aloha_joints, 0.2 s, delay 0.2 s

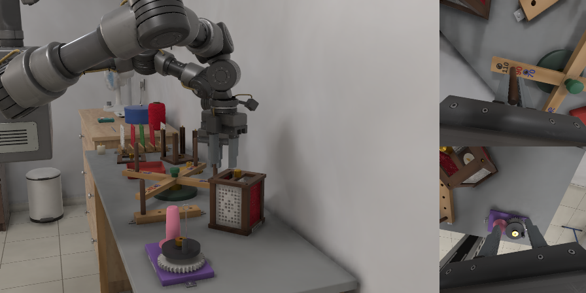R joints 122 38 -123 102 -73 21 122, 527 -324 250, 0 0 -100, 46 -89 0, 48. L joints 101 -4 -129 57 -61 31 21, 640 76 129, 0 0 -100, -72 69 0, 15. Torso joints 766. Base. Camera 159 -1359 541, 32 92 -23, 94 -33 0
[1.767, -0.074, -2.252, 0.987, -1.062, 0.536, 0.372, 0.14, 2.123, 0.668, -2.141, 1.780, -1.282, 0.375, 2.133, 0.44, 0.766, 0.000, 0.000, 0.000]

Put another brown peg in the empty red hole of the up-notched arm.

[1.766, -0.074, -2.253, 0.986, -1.061, 0.536, 0.372, 0.33, 2.123, 0.668, -2.141, 1.779, -1.282, 0.375, 2.133, 0.44, 0.766, 0.000, 0.000, 0.000]
